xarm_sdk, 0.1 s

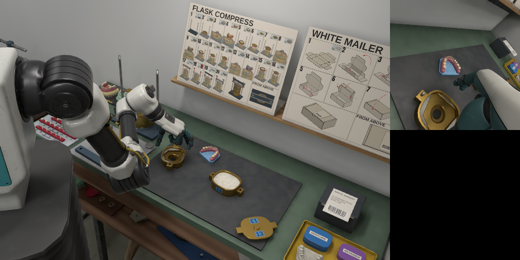R 375 -460 83, 0 0 -100, -22 -98 0, 94, tips 15 -8 124, 24 102 126, 6 101 125, -10 40 66, -22 39 60. Base. Camera -678 -283 934, 78 -19 -59, -20 -98 5
arm.set_servo_cartesian([374.8, -459.7, 82.6, -179.9, -0.1, -12.6])
arm.set_gripper_position(834)
arm.move_thumb(14.9, -7.6, 124.4)
arm.move_index(24.0, 101.7, 125.7)
arm.move_middle(6.2, 101.5, 125.3)
arm.move_ring(-9.8, 40.2, 66.0)
arm.move_little(-21.5, 38.7, 59.9)
base.move(0.0, 0.0, 0.0)

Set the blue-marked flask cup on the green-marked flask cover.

arm.set_servo_cartesian([374.3, -459.4, 57.0, -179.8, 0.0, -12.5])
arm.set_gripper_position(829)
arm.move_thumb(15.0, -8.3, 124.4)
arm.move_index(23.9, 101.4, 125.8)
arm.move_middle(6.2, 101.8, 125.3)
arm.move_ring(-9.8, 40.4, 65.6)
arm.move_little(-21.3, 38.7, 59.9)
